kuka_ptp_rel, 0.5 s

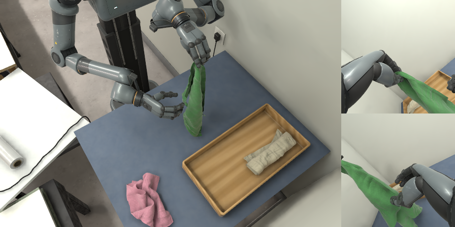R joints -3 25 -21 117 55 -27 50, 549 -52 1080, 16 96 -23, 99 -16 2, 40, tips 17 19 124, 26 75 125, 6 75 125, -15 76 121. L joints 38 27 -48 127 -16 -93 52, 551 32 1254, 56 10 -82, -83 10 -56, 0, tips 17 -40 124, 24 -53 125, 6 -49 125, -13 -48 121. Torso joints 810. Base. Camera 1009 -362 1938, -43 26 -87, 54 84 -1

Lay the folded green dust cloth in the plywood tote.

R: PTP_REL {A1 -1.15, A2 4.24, A3 1.62, A4 1.13, A5 5.79, A6 1.09, A7 -2.19}
R: GRIP(54.9)
R: SET_thumb({thumb_x -0.1, thumb_y -5.3, thumb_z 0.0})
R: SET_index({index_x 0.1, index_y 5.4, index_z 0.0})
R: SET_middle({middle_x 0.0, middle_y 5.6, middle_z 0.1})
R: SET_ring({ring_x 0.0, ring_y 5.5, ring_z 0.0})
L: GRIP(0.1)
